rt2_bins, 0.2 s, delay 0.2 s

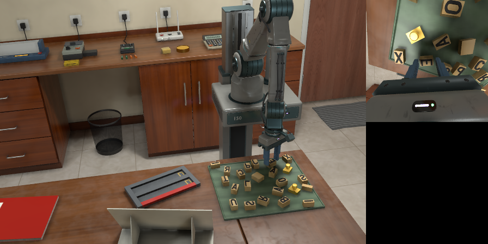R 393 17 36, 0 0 -100, 49 -87 0, 44. Base. Camera 1616 -417 928, -87 7 -49, 11 99 -5

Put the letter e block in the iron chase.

0 128 128 127 128 128 128 153 128 128 128
